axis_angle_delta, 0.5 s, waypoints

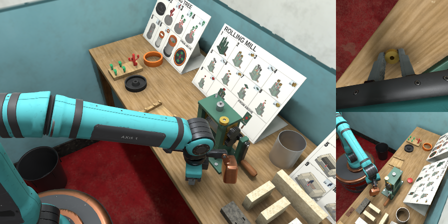R 555 -275 20, 0 0 -100, 70 72 0, 27. Camera 226 -553 800, 43 53 -73, 77 -64 0

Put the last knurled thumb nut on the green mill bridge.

position: -0.8 0.3 11.4; rotation: 0.00 0.00 1.00 12.8; gripper: 0.0
